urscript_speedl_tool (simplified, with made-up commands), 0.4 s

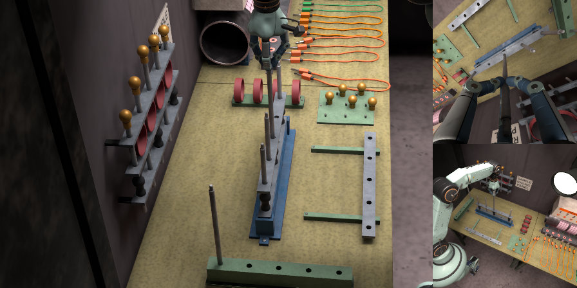R 49 937 1463, 0 100 0, -94 0 -34, 5, tips 0 -9 146, 9 6 146, -10 6 146. Base. Camera 1319, -5 63 78, 100 8 0

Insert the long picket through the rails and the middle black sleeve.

speedl(in_tool([0.001, -0.006, 0.032, -0.01, 0.00, 0.00]), a=5)
rq_move(215)
set_thumb([0.000, 0.000, 0.000])
set_index([0.000, 0.000, 0.000])
set_middle([0.000, 0.000, 0.000])
set_base([0.000, 0.000, 0.000])
